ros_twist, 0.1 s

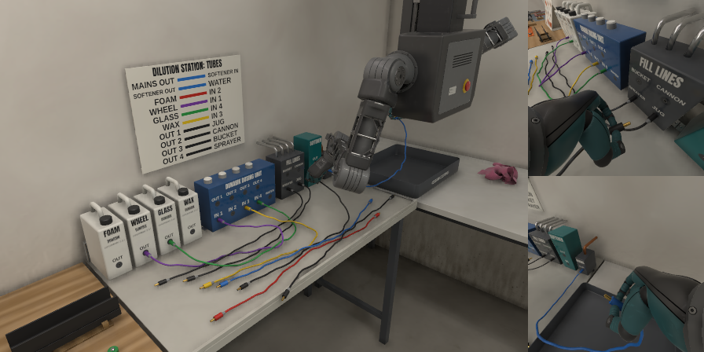R 324 -394 276, -22 41 -89, 97 10 -20, 1, tips 21 36 106, 19 59 107, 6 46 63, -10 44 56. L 397 128 102, 31 -37 -88, -31 -91 27, 2, tips 19 -35 105, 19 -58 108, 7 -45 63, -10 -44 56. Base. Camera -599 1339 789, 68 -62 -39, -68 -73 -3

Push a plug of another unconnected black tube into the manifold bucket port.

right_twist: {linear: {x: 0.000, y: 0.000, z: 0.000}, angular: {x: 0.00, y: 0.00, z: 0.00}}
right_gripper: {position: 0.000}
right_thumb: {thumb_x: 0.000, thumb_y: 0.000, thumb_z: 0.000}
right_index: {index_x: 0.000, index_y: 0.000, index_z: 0.000}
right_middle: {middle_x: 0.000, middle_y: 0.000, middle_z: 0.000}
right_ring: {ring_x: 0.000, ring_y: 0.000, ring_z: 0.000}
left_twist: {linear: {x: 0.080, y: 0.115, z: 0.017}, angular: {x: -0.13, y: 0.14, z: 0.71}}
left_gripper: {position: 0.000}
left_thumb: {thumb_x: 0.000, thumb_y: 0.000, thumb_z: 0.000}
left_index: {index_x: 0.000, index_y: 0.000, index_z: 0.000}
left_middle: {middle_x: 0.000, middle_y: 0.000, middle_z: 0.000}
left_ring: {ring_x: 0.000, ring_y: 0.000, ring_z: 0.000}
cmd_vel: {linear: {x: 0.000, y: 0.000}, angular: {z: 0.00}}
